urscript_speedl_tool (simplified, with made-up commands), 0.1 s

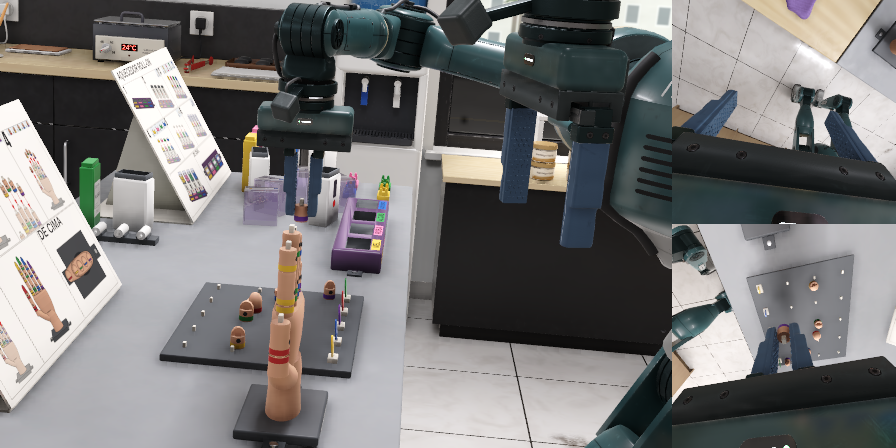R -21 315 1224, 1 100 1, -100 0 4, 15. L 164 180 739, 0 100 0, -19 0 98, 110. Base. Camera 512, 2 27 96, 100 -7 0

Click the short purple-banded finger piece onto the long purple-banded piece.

right: speedl(in_tool([0.238, -0.009, -0.084, 0.03, -0.06, 0.13]), a=5)
right: rq_move(255)
left: speedl(in_tool([0.000, 0.000, 0.000, 0.00, 0.00, 0.00]), a=5)
left: rq_move(0)
set_base([0.000, 0.000, 0.00])
